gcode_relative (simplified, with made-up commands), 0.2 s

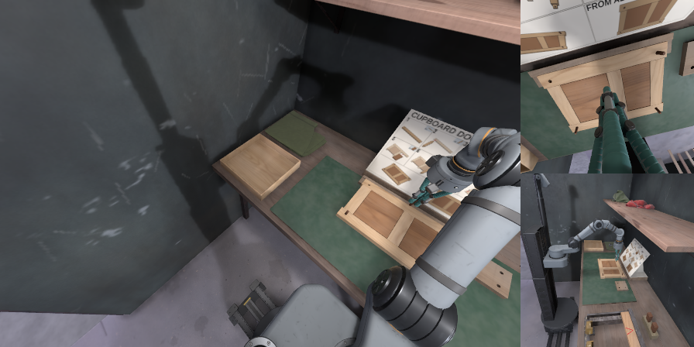R 653 60 950, 0 0 -100, 48 -88 0, 8. Base. Camera -7 221 1589, 43 43 -80, 71 -71 0

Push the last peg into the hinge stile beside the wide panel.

G91 G1 X2.9 Y11.3 Z-1.0 A0.0 B0.0 C0.0 S0.0
